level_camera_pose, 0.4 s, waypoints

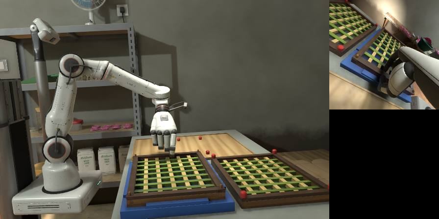R 8 357 1087, 1 100 -5, 6 -5 -100, 7, tips 25 46 154, 25 85 157, 9 64 89, -15 60 79, -31 60 72. Base. Camera 1171, -1 14 99, 100 6 0
R502589522501600495506495400007t500500500i500500500m500500500r500500500l500500500 B500500500

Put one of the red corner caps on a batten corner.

R502581522501600495506495400011t500498500i499504500m500499508r500498505l501497506
